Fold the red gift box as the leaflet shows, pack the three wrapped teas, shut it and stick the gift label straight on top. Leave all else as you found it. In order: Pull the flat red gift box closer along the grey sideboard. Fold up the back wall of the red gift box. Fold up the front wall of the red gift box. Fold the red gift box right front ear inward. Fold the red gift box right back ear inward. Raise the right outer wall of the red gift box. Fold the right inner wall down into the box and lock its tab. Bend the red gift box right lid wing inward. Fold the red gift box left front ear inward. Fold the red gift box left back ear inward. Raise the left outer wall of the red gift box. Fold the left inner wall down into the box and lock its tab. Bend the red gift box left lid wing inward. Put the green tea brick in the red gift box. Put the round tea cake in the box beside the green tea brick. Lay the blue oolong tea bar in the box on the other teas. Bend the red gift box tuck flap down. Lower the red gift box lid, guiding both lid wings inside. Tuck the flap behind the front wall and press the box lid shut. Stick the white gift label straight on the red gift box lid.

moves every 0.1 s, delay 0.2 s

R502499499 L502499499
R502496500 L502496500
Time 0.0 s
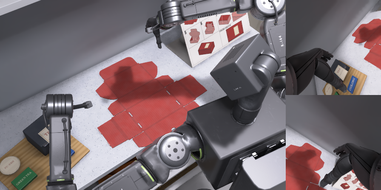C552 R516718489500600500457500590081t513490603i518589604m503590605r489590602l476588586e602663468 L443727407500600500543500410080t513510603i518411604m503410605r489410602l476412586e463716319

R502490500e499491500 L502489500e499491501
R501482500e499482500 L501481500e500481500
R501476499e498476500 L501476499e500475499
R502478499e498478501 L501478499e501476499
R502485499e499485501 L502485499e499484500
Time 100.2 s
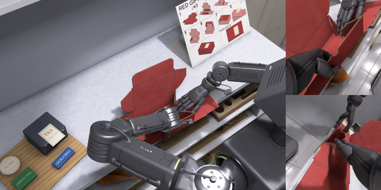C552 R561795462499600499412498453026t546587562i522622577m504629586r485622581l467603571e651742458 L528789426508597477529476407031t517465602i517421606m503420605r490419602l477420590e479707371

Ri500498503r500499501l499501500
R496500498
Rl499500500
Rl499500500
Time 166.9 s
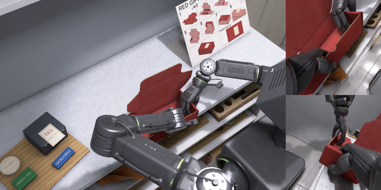C552 R556790454505595469417486446009t510528605i518548604m503552604r490547602l476549592e640743460 L531789425509597477534476409023t518451598i517416605m503415604r490419602l477419589e482704375

Ri500500499m500501500
hold
R501516500495503495500t504516495i500497499m500499500l501499500 Lm500502501
R501511500501505497500t505523491i499493498m500497499
R501505499507507499500t505525490i499492497m500496499
R501500499512507501500e519491501
R499496500511505502500r500498499 L498508502496498499500
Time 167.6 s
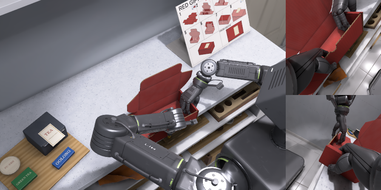C552 R556790455504597474415490448006t511530604i517547604m503550604r490547602l476548592e642742461 L531789425509597477534476409023t517451599i517417605m503415604r490419602l477419589e481704375

R496496503508500502500t504522491 L499508502496496499500
R493497506503496502500t504521491i500492497r501495498 L500508502497493499500
R492498508501493501500t505521491 L501508502497491499500
R492498507500493500500 L501508501497492499500
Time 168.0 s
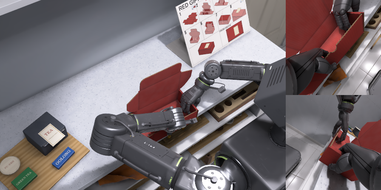C552 R556790456502599485415494448005t510531604i517548604m503550604r489549603l477550592e645740461 L531789426510597478537476410023t517452599i517417605m503415604r490419602l477419589e482705375

hold
Rl500499499
Rr500496498
R498498500500500501500
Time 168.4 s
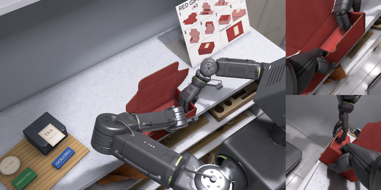C552 R555790458503599485418494443005t511531604i517548604m503549604r490548603l477549592e641740462 L531790426511597479543476413023t516450598i517416605m503414603r490419602l477419589e482705376

hold
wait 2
Rt503518493i500494498m501500499 L500502498496502498500t502493495m500502501
Rt503515495i500496499m501500500r500497499 L500497497t500501500m500501500
Rt503513496m500501500 L503495493496498498500i500499500m500499500r500499500l500499500
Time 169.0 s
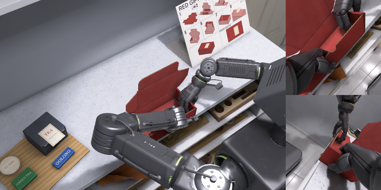C552 R554790458503599484418493443005t511531604i518548604m503549604r490548602l477549591e641740462 L532790426511597479543476413023t516450598i517416605m503414603r490419602l477419589e482705376

Rt503511496i499497499l499500500 L508495488497493499500t500502500i500499500m500498500r500498500l500498499
R502498496501499500500t502510497m500501501 L511495485499491499500t500503501i500498500m500497500r500497500l500498499
R505499494500497500500t502508497m500501500l501500500 L513497485500492500500t498520505i500495499m500496501r500494500l500497498
R506499493500496500500l501500500 L512499488500493500500t497535506i500496499r500494500l499494497
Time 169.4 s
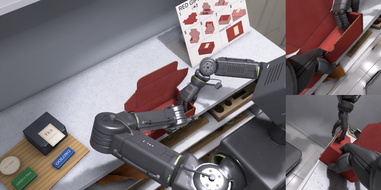C552 R554790458502599484418493443006t512532604i517550605m503551604r489548603l476549591e642740462 L533788424513596476546473415026t516451598i517414605m503412603r490417602l477418589e482705376

R506500494500496500500t501507498i500496499m500501500r501498499 L512500489499495500500t497542506i501498500m501499502r500495500e504502506
R504500496500497500500 Lt498533502m501501501l499495497
Rt501507498 L504500496t499520500l500497498
L495500503500505500500i500501500
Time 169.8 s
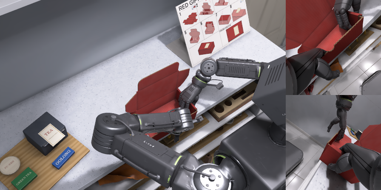C552 R555789456503599484420493440007t512531604i517550605m503552604r490548603l477549591e642739462 L537788421515596477552473419066t513488605i518410604m503409605r490411602l476413586e483706378

Rt501506498r500497499 L488499510501512500500l500499499
L483500514501516500500t500502500
L483502515500517500500i500500501r500501500
L488507510500512500500i500502501m500502500r500503500
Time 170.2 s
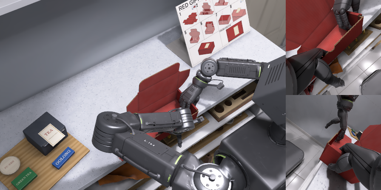C552 R556789456503599484421493439007t512531604i517550605m504552604r490548603l477549591e642740462 L535788422513596476546472416078t513501605i518411604m504410605r490410602l477414586e482705376

L493512505i500504501m500503500r500504500
L497512501i500504501m500501500r500504500
Rt501507498 L499510499i500502500r500504500
Li500500499m499496502r500504500l499498499
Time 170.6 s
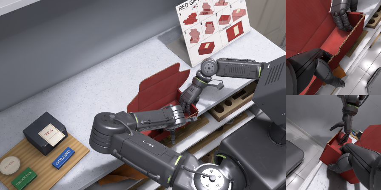C552 R556790456503599484421493439007t512531604i517550605m504552604r490548603l477549591e642740461 L531789426510596475535473410073t512502605i518416606m504416604r490414602l477414587e481704375

Li500499499m499494502r500504500l499499500
Li500498498m499493502l499500500
Li500497497m499491502l500502501
R499499500497500499500t502516494i500491497m500497499r500497499 Li500495496m499490501l500503501
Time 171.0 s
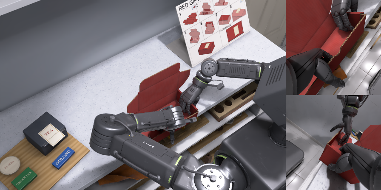C552 R556790456503599484421493439007t511531604i517550605m504552604r490548603l477549591e642740461 L531789426509597477535475410071t513502605i517418606m504419604r490418602l477414587e481705375

R499498500490501497500t504529486i500484493m500494498r500495498 Li501494496m500488501l500503502
R498497501484502494500t506537478i499480490m500491497r501494497l500499500e487500502 Li501497498m500488500l500503502
R498497501480503493500i498480490m500493497r501493497e484497504 Li500503502m500486500l500503502
R498497501483503494500t506536477i497479489 Li500506503m499485500l500501501
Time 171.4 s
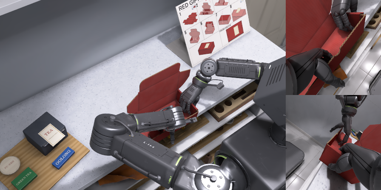C552 R556790456505598479420491440004t512532604i519549605m503549604r489548602l477549591e640740461 L531789426509597477535476410073t513502605i518413603m503419605r490419602l476417588e481705375

R499497500489502496500t506537477r501495498l500499500 Lm499484500
Lm499483500
R499499501t508539476i499481490m501495498l500499500 Lm499483499
Lm499483499
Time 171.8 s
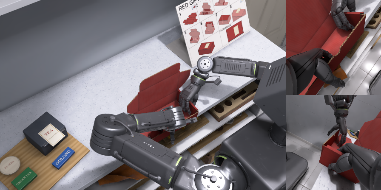C552 R556789456509593465419487443004t510531605i517547604m503548603r490547602l477548591e637739462 L531789426509597477535476410071t513502605i518418606m504417605r490419602l477419590e481705375

Lm499482498
Lt501495500m499481498
Lt503482500m499489500
Lt503470500
Lt503469499
Lt503473497
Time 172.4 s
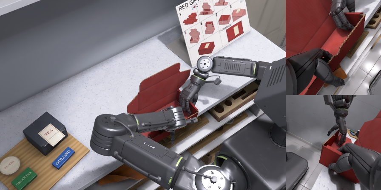C552 R556789456509593465419487443004t510531605i519547604m504548604r490547602l477548591e637739462 L531789426509597477535476410061t514492605i518419606m504417605r490419602l477419590e481705375

Rt509539475m500496498l501499500
Lt501491497m500493500
Lt500496498
Lt500495497
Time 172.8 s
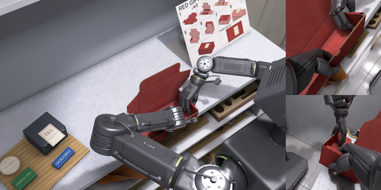C552 R556789456509593465419487443004t510531605i519547604m504548604r490547602l477548592e637739463 L531789426509597477535476409031t518462603i518419606m504418605r490419602l477419590e481705375

Lt499494496
Lt499493496
Lt498491495
Lt498489494
Rt509539475i498480489r500497499l500499500 Lt498487493
hold
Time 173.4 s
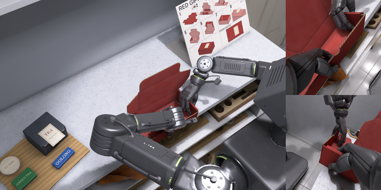C552 R556789456509593465419487443004t511531605i519547605m504548604r490547602l477547592e637739463 L531789426509597478535476409029t517460601i518418606m503417605r490419602l477419590e481705375

hold
hold
R499502500t509537478i500482491
R499505500t509535480m500497499
R499508500t509534481i500483492m500498499l500499500
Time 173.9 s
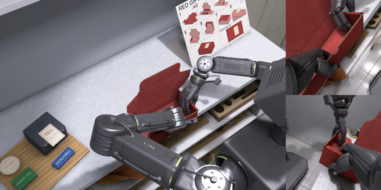C552 R556789456510593465419487443004t510531605i517547604m504548604r490547602l477547592e637739462 L531789426509597478535476409028t516458600i518418605m503417604r490419602l477419590e481705375

R499511500t509533482i501484493
R499513500i501485493r500498499
R500515500t507532483l500500499
R500515499t504532483i496488494m500497498r500497499
